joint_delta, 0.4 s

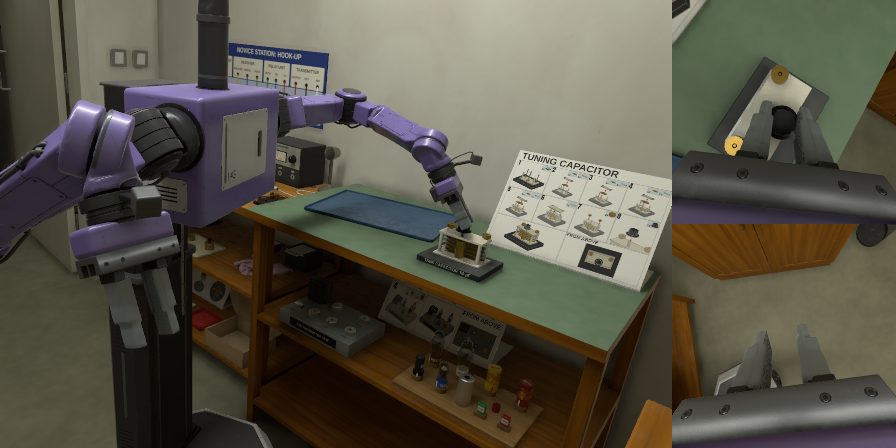R joints -49 47 -100 130 32 124 -30, 301 -552 200, 40 -14 -91, -33 -95 1, 31. L joints 104 69 69 110 48 66 32, 585 314 123, 56 0 -83, 0 -100 0, 27. Torso joints 752. Base. Camera 622 -971 511, -27 91 -32, 95 31 9

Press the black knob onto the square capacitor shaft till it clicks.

R501510495497498501507500 L479487491481502476511473 T499 B500500500
